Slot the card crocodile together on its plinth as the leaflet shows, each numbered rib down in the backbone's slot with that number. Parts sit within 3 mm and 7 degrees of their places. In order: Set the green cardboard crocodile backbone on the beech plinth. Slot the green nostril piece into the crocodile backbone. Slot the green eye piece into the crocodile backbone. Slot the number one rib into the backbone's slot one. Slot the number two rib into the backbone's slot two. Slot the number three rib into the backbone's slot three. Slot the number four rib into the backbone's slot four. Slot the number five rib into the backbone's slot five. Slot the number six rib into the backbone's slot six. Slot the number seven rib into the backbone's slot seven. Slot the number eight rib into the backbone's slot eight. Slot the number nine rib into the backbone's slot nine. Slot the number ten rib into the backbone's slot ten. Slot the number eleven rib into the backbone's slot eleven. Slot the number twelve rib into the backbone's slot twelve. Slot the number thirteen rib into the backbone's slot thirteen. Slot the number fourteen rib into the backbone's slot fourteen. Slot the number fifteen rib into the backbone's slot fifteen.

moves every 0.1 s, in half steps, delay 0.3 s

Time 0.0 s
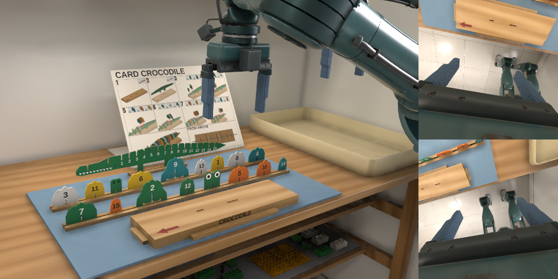C518 R580536498499600500584500555110e652493518 L512547441499600500584501555110e525497367

hold
B499501497
B498505489
B496509477
B494514466
B493518456
B491523446
B490526438
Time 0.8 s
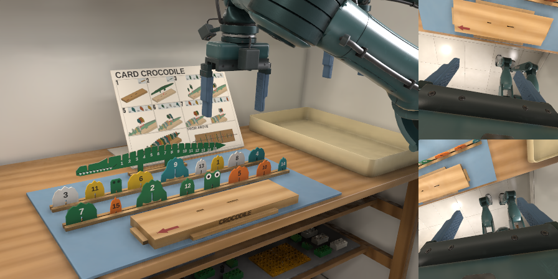C518 R582536498500600500586500551110e654493516 L512547445499600500586501551110e523497369

B489528431
B489530427
B488532423
B488533421
B488533420
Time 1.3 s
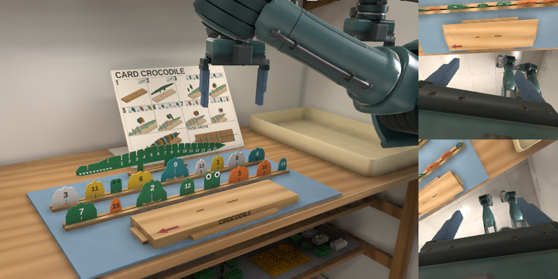C518 R594536499499600500596500528110e669493497 L513547464499600500596501528110e504497390

B488533422
B489531425
B489529430
B490526437
B491523445
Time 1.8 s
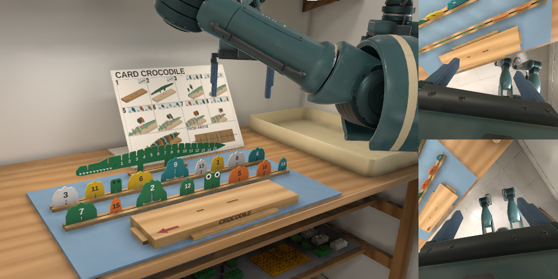C518 R608536496500600501600500499110e679493473 L520547486499600500600501499110e490497418

B493519454
B494515463
B496510474
B497505486
hold
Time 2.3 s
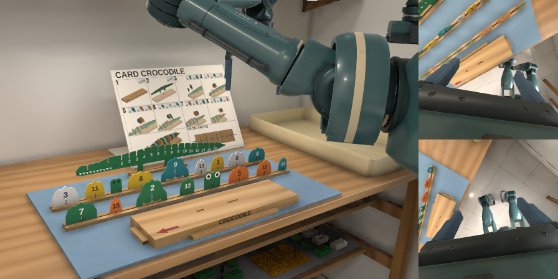C518 R615536492500600501598500481110e681493458 L527547499499600500598501481110e485497436

hold
hold
hold
L487500505500504500460
L471500513500508500460
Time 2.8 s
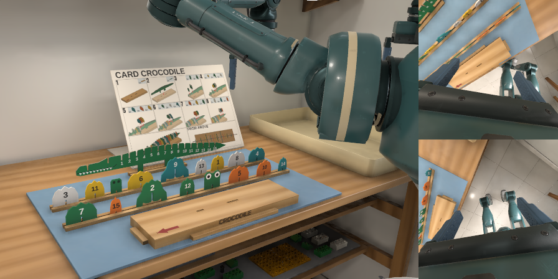C518 R617536491500600501597500477110e682493453 L530547501499600501597501477110e485497441

L445502525500514500460
L421506535500522500460
L402522542500530500460
L395540545500536500460
L395562545500536500460
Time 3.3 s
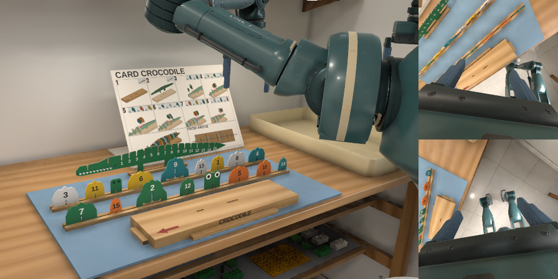C518 R617536491500600501597500477110e682493453 L518548506500600500594500467080e483501440

L401576542501536502462
L404582541501534502500
L406584540503534501500
L406584540503532501500
L406584540501530502500
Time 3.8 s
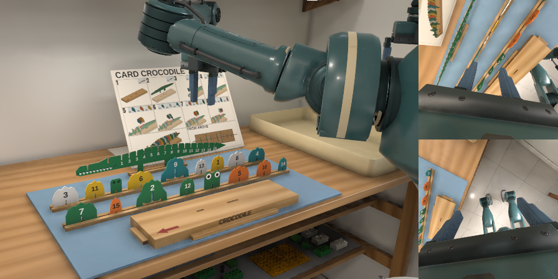C518 R617536491500600501597500477110e682493453 L494562516500600500581500441039e480509442

L414584537501526502500
L427580532503520501500
L449560524503514501500
L473538514
L490518508
